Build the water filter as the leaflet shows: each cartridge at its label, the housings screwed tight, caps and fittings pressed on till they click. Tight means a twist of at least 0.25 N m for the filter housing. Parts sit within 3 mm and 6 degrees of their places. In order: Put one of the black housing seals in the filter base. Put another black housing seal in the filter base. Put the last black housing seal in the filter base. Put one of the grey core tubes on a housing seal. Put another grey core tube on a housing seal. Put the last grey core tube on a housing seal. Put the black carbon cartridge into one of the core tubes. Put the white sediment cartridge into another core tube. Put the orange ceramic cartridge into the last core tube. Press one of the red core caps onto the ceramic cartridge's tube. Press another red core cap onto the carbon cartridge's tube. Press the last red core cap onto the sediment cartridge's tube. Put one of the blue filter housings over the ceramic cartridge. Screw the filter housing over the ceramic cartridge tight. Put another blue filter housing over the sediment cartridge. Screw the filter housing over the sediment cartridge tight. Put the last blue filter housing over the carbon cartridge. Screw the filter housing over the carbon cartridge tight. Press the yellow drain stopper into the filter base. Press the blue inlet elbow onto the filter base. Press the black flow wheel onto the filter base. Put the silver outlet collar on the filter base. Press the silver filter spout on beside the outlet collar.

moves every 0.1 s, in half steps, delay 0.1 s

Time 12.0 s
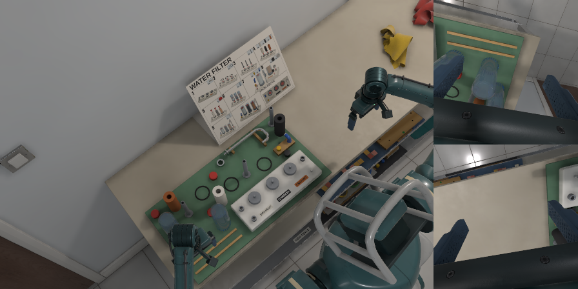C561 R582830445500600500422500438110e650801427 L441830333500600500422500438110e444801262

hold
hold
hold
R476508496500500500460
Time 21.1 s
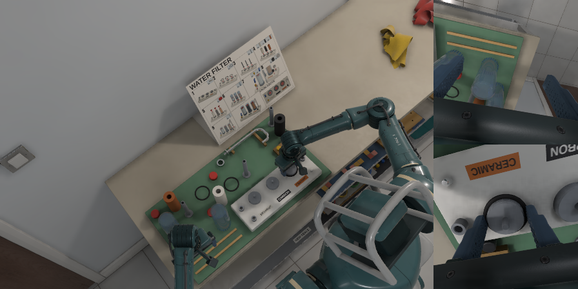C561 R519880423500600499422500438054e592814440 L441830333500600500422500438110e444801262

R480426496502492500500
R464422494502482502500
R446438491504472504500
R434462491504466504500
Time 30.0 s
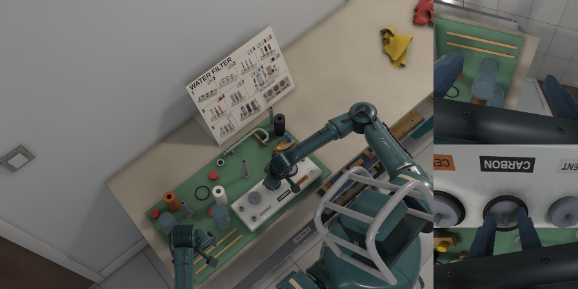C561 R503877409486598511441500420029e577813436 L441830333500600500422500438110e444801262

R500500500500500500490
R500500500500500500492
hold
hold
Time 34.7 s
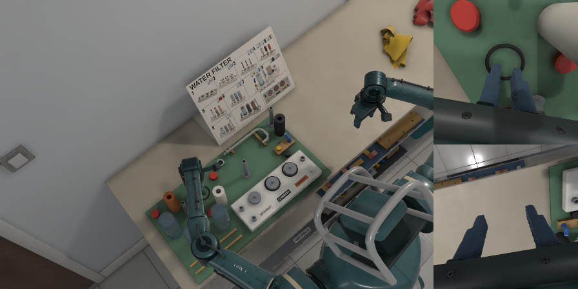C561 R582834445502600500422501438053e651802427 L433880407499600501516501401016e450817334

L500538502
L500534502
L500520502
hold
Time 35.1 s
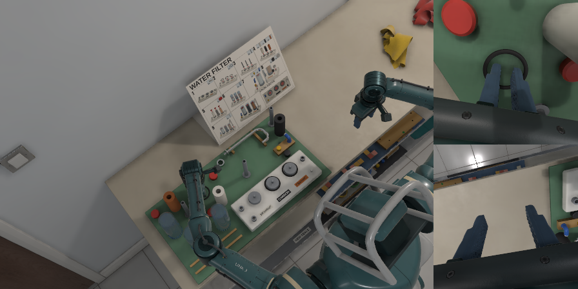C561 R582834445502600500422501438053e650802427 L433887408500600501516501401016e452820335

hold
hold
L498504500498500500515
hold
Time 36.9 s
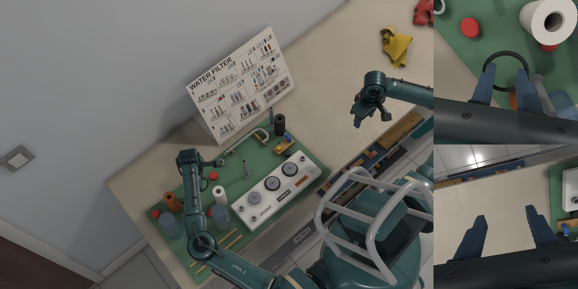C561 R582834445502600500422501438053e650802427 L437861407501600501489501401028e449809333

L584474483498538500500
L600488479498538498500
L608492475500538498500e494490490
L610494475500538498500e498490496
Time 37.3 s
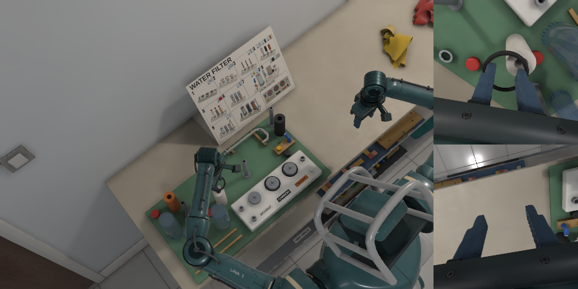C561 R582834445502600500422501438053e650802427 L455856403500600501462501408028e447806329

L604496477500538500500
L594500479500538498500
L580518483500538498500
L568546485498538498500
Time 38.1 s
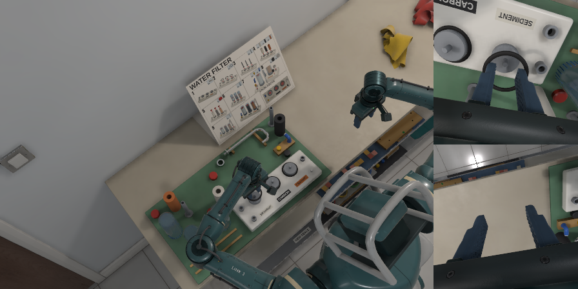C561 R582834445502600500422501438053e650802427 L484868397500600500423500436028e448810331

hold
L500500500
hold
L500506502498500498500
L500518502
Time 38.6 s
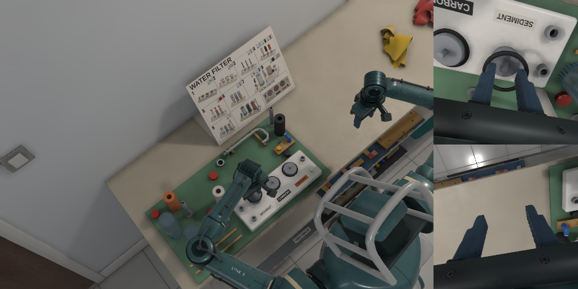C561 R582834445502600500422501438053e650802427 L484869397500600501422501437028e448812330

L502528502
L502530500
L500524500
L500512500
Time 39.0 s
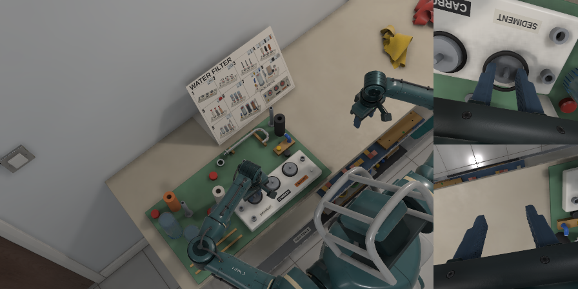C561 R582834445502600500422501438053e650802427 L484875397501600500422501437028e448814331

hold
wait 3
L500500498
hold
hold
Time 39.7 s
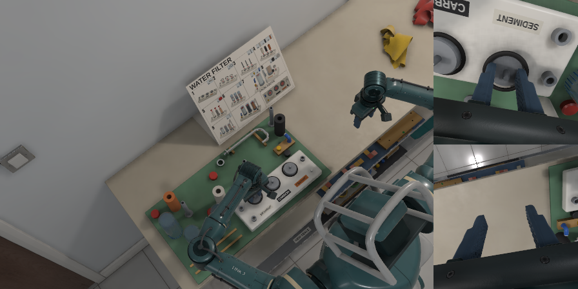C561 R582834445502600500422501438053e650802427 L484875397501600500422501437028e448815331

hold
L500500500500500500490
L500500500500500500490
L500500500500500500495
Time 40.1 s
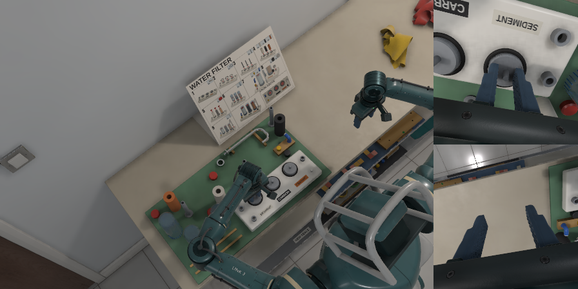C561 R582834445502600500422501438053e650802427 L484875397501600500422501437018e448815331

hold
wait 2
L500476502500500500512
L498452510e502468508
L492432534
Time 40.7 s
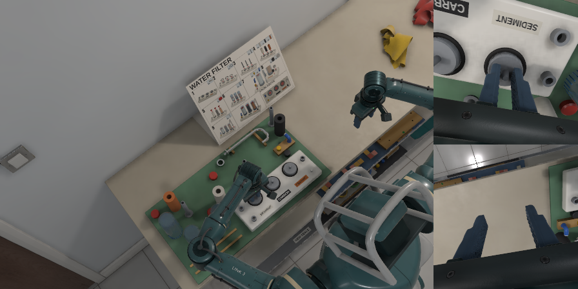C561 R582834445502600500422501438053e650802427 L484874397501600500422501437018e448815331

L485430558
L479430576
L477434584500500502500
L477438586
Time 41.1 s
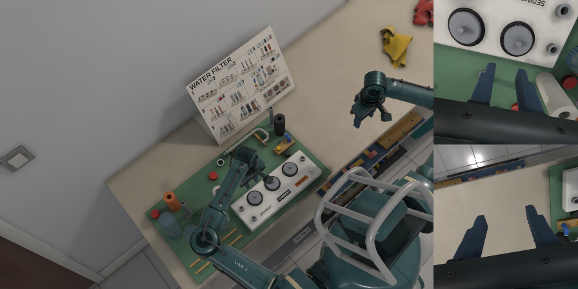C561 R582834445502600500422501438053e650802427 L482860407501600500422501437029e452807338

L479448582
L483484560
L490518534
L494528512
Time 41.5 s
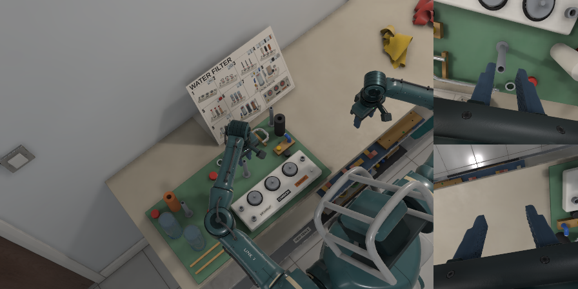C561 R582834445502600500422501438053e650802427 L478850423501600500422501437029e463802350

L498512504
hold
hold
L500520500
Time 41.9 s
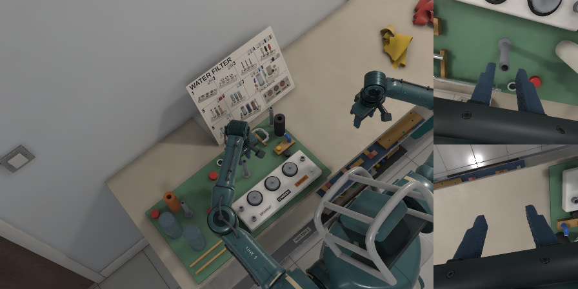C561 R582834445502600500422501438053e650802427 L477853424501600500422500437029e464804351

L500542502502500500500
L500562502e498526500
L500568502e500524500
L500564500500500502500e502528500
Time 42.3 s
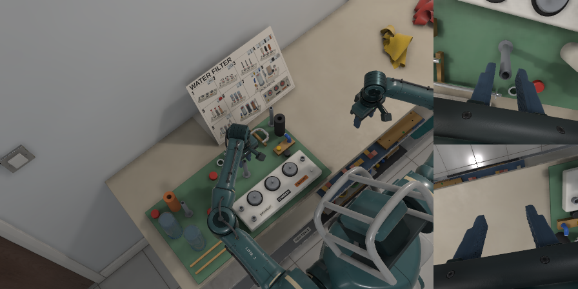C561 R582834445502600500422501438053e650802427 L477861425501600501422501437029e463807350

L500550500e502528498
L500528500e500516496
L500508500502500500500e498500500
L500500502e498498498
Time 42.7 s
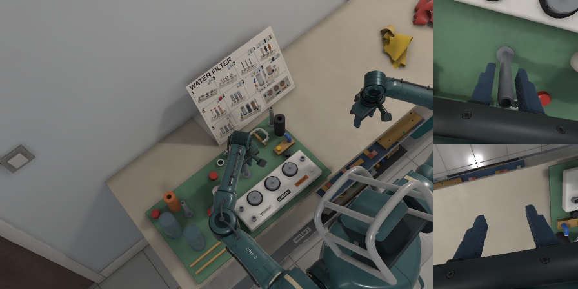C561 R582834445502600500422501438053e650802427 L477871425500600501422500437029e464812351

hold
hold
L500500500500500500472
hold
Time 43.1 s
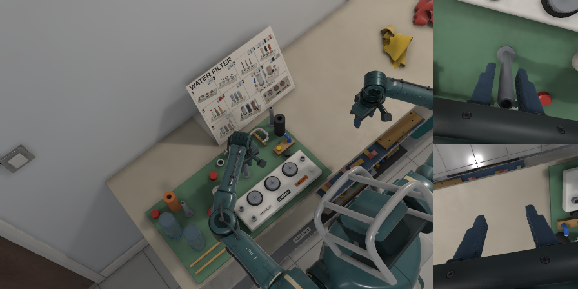C561 R582834445502600500422501438053e650802427 L477871425500600502422501437029e464812350

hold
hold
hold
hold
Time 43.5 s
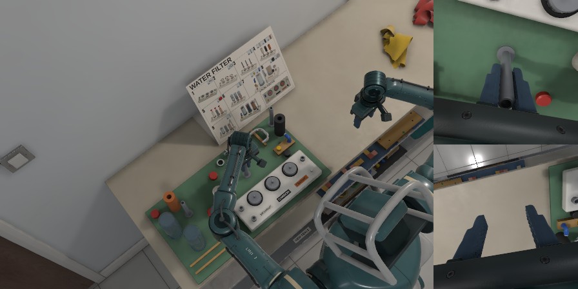C561 R582834445502600500422501438053e650802427 L477871425500600502422501437015e464812350

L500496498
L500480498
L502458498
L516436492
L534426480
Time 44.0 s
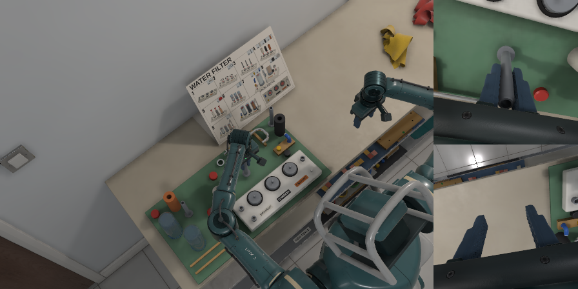C561 R582834445502600500422501438053e650802427 L477865425500600502422501437016e463810350

L556440467
L571460457e488474488
Re502496498 L579476451
L579484453
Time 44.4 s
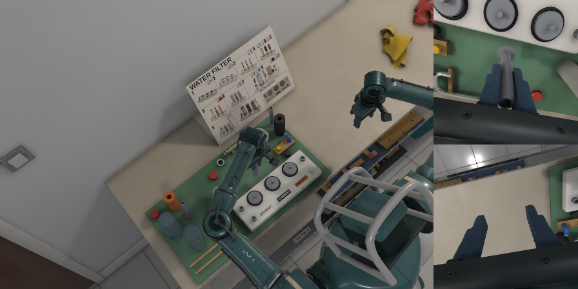C561 R582834445502600500422501438053e650802427 L489854417499600502422501437015e461804348

L562492463
L542502475
L522504486
hold
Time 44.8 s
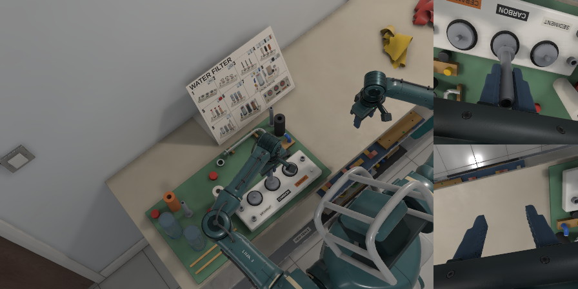C561 R582834445502600500422501438053e650801427 L501853410499600502422501437015e460802347

hold
hold
L500514504
L500530504498500498500
L500536504
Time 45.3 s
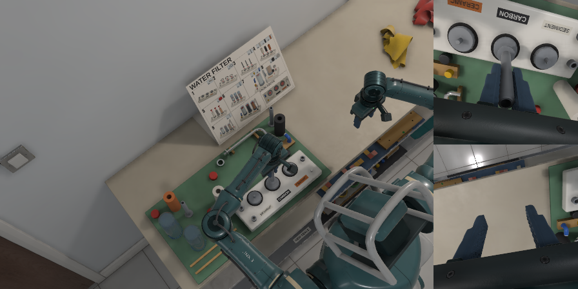C561 R582834445502600500422501438053e650801427 L501854410500600502422501437015e460803347

L500530502
L500518500
hold
hold
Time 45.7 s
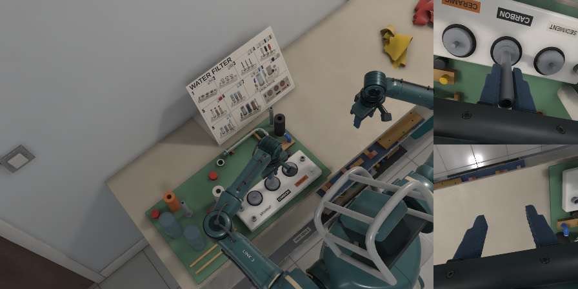C561 R582834445502600500422501438053e650801427 L501860411500600501422501437015e460806347

L500506500500500500500
L500506500500500500513
hold
hold
hold
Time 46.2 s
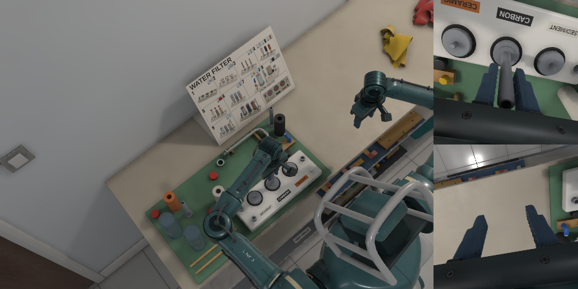C561 R582834445502600500422501438053e650802427 L501860411500600501422501437027e460807347

L500494500
L500474500
L498448500
L498420500
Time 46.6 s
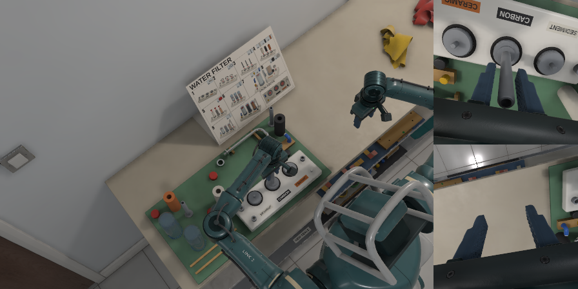C561 R582834445502600500422501438053e650801427 L501859411500600501422501437028e460806347

L492406498500504500500
L462424490500510500500
L428456481500518500500
L404492473500520500500e457494449
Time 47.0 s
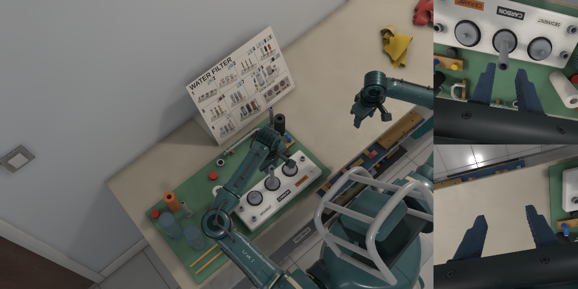C561 R582834445502600500422501438053e650801427 L499842410500600501420501440028e459798346

L398512469500520500500
L396520469500518500500
L394522469498518500500
L394522469498518502500
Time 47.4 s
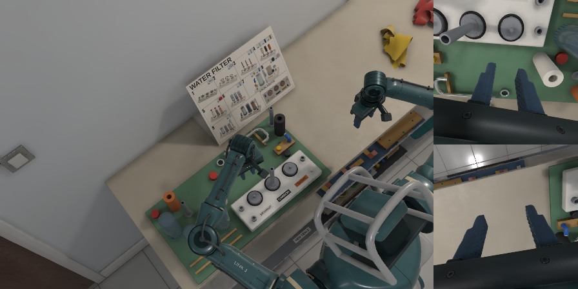C561 R582834445502600500422501438053e651801427 L478842404501600502413501451028e450799334

L394522469500518502500
L396520471500518502500
L396520471500518500500e481506456
L396520471500520500500
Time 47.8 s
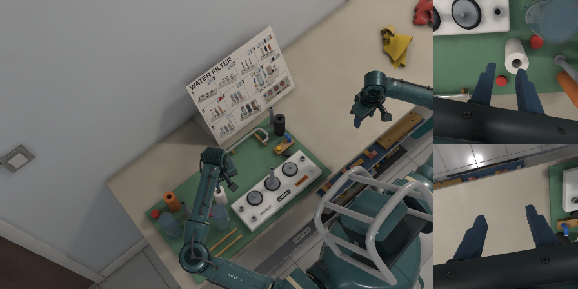C561 R582834445502600500422501438053e651801427 L456847397500600501407501463028e444803323

L394520469500518502500
L396520469500518502500
L400520471500518500500
L416516475500516500500
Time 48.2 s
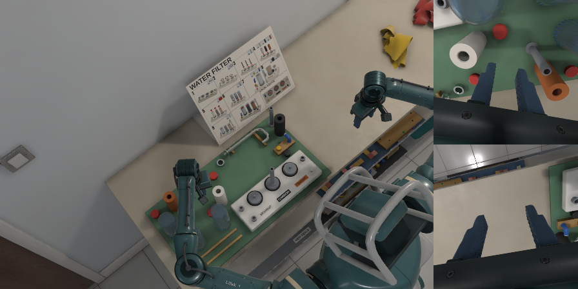C561 R582834445502600500422501438053e651801427 L434851391500600501403500476028e441804316

L440512483500510502500
L468506492500506502500
hold
hold
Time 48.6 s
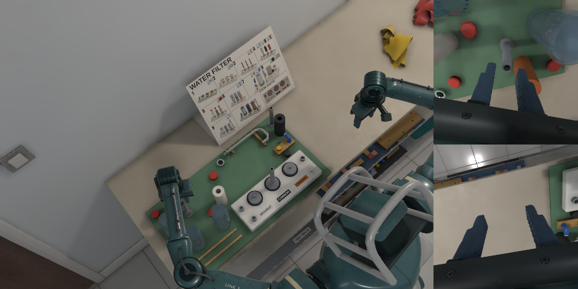C561 R582834445502600500422501438053e651801427 L421853387500600501401500484028e441806314

L500500500
L500502500
L500518500
L500538500e498510496
L500560500e500518496
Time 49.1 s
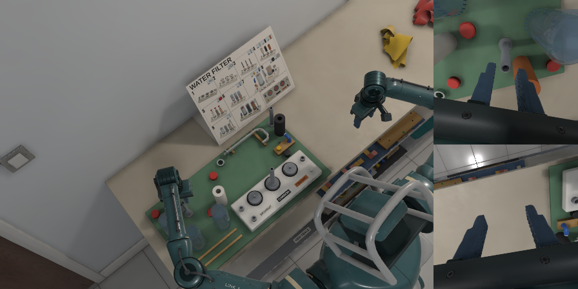C561 R582834445502600500422501438053e651801427 L421855387500600501401500484028e441806314

L500568500
L500564500
L500548500
L500526500
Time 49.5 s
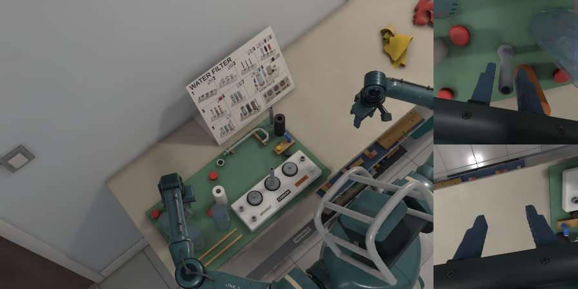C561 R582834445502600500422501438053e650801427 L421868387500600501401500484028e441811314

hold
hold
hold
L500500500500500500472
hold
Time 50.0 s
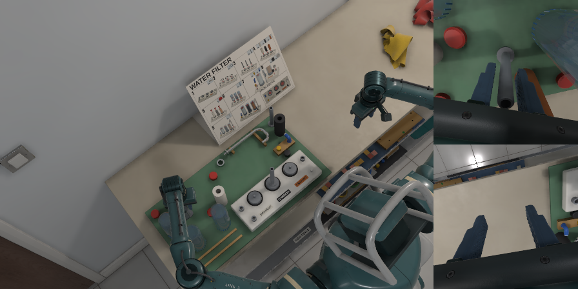C561 R582834445502600500422501438053e650801427 L421871387500600501401500484028e441813314

hold
hold
hold
hold
L500486500500498500500
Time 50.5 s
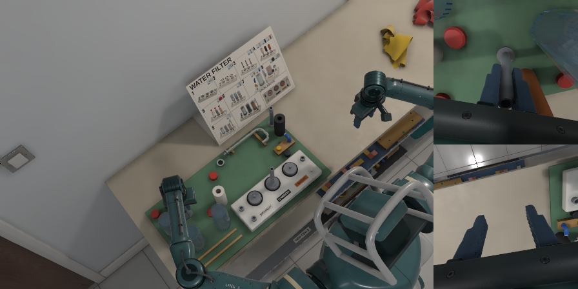C561 R582834445502600500422501438053e650801427 L421871387500600501401500484015e441813314

L500462502500496500500
L506434502500494500500
L516410504500488500500
L534400504500484500500e500456500
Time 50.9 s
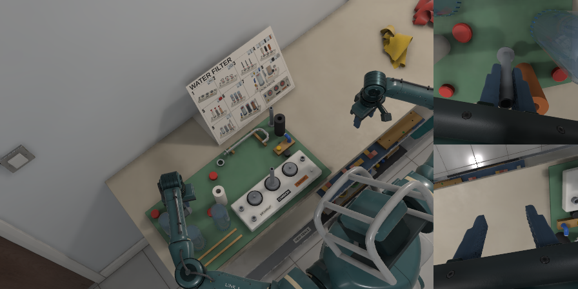C561 R582834445502600500422501438053e650801427 L422861387500600501402500481015e441810314

L554406509500484500500e502454502
L574424511500482500500
L590444513500478500500
L602464515500476498500
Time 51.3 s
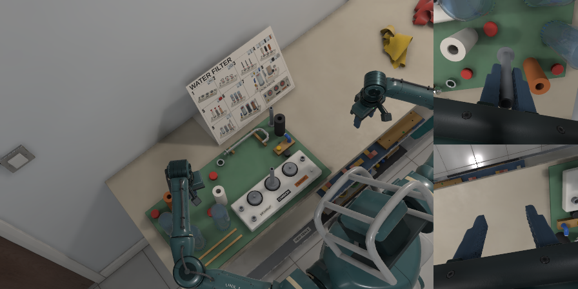C561 R582834445502600500422501438053e650801427 L434844389499600502405500468015e441801314

L608478515500478498500
L610490515498482498500
L610494515500484500500e514488534
L612498517500482498500e516490536
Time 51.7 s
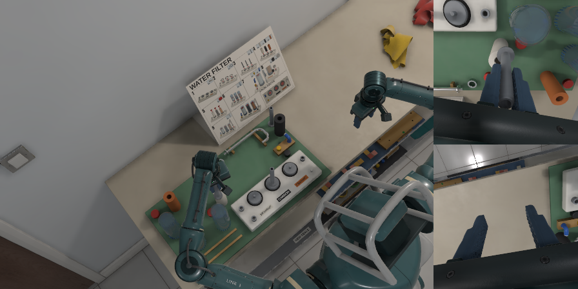C561 R582834445502600500422501438053e650801427 L456839392499600501411500455015e442800319

L612500515500480498500e519492542
L602518515500480498500e519504542
L588546513500480500500e518516538
L562564509500484500500
